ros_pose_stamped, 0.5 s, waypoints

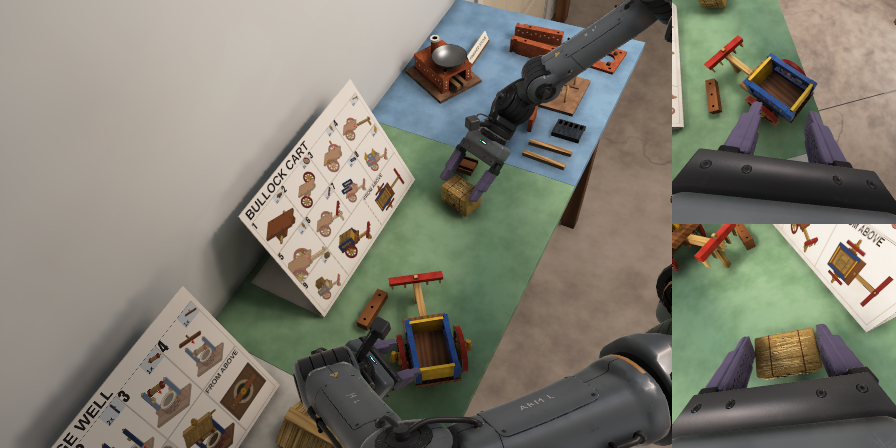R 521 -236 69, 26 72 -64, 94 -34 0, 77. L 417 248 177, -20 -67 -71, -91 39 -12, 54. Base. Camera 141 681 1234, 39 -48 -79, -85 -51 -12
right_pose: {position: {x: 0.5215, y: -0.2363, z: 0.0689}, orientation: {x: -0.741, y: -0.522, z: -0.345, w: 0.245}}
right_gripper: {position: 0.0774}
left_pose: {position: {x: 0.4172, y: 0.2481, z: 0.1767}, orientation: {x: 0.492, y: -0.784, z: 0.251, w: 0.282}}
left_gripper: {position: 0.0536}
base: {forward: 0.0000, left: 0.0000, turn_left: 0.000}

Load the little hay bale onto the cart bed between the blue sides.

right_pose: {position: {x: 0.4823, y: -0.1041, z: 0.1526}, orientation: {x: -0.792, y: -0.438, z: -0.372, w: 0.208}}
right_gripper: {position: 0.0740}
left_pose: {position: {x: 0.4174, y: 0.2476, z: 0.1769}, orientation: {x: 0.492, y: -0.784, z: 0.251, w: 0.282}}
base: {forward: 0.0001, left: 0.0000, turn_left: 0.000}
